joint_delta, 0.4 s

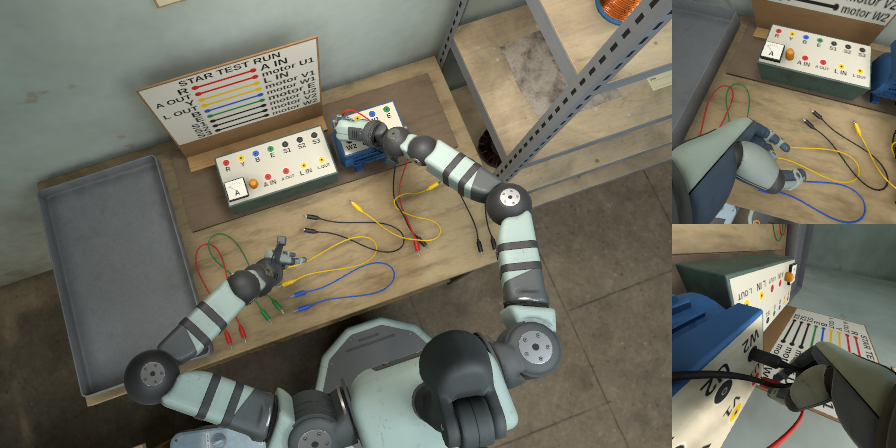R joints 83 24 79 61 13 -1 -151, 730 -69 1003, 78 -6 -63, 12 99 5, 1, tips 11 29 104, 14 47 106, 5 38 53, -9 36 47. L joints 121 55 52 128 47 4 40, 424 151 1012, -7 -76 -65, -57 -51 65, 17, tips 12 -19 105, 13 -60 105, 6 -37 63, -9 -34 56. Torso joints 813. Base. Camera 180 129 2268, 23 -7 -97, -32 -95 0

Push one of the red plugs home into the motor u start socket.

R500502498506501505501499t504519493i503479490r500500500 L500500500500500500500501t500500500i500499500m500499500r500500500 B500500500
